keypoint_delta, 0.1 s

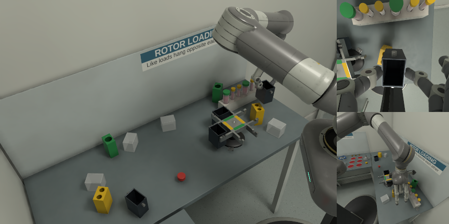R 379 776 1062, -2 100 0, 93 2 37, 40, tips 0 -32 176, 30 97 175, 0 32 178, -30 107 171. Base. Camera 980, -4 65 76, 100 6 0

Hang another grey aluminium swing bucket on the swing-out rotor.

R455497456516501499485500497t500514496i500497501m500478493r500493504
